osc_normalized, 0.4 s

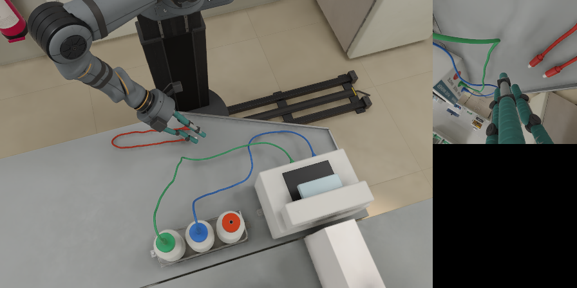R 416 -33 82, 34 59 -74, -36 -64 -68, 24. Base. Camera 840 -96 1023, -37 11 -92, 30 95 -1

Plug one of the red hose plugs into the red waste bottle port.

[-0.175, -0.358, -0.139, -0.003, 0.004, 0.449, 0.62, 0.000, 0.000, 0.000]
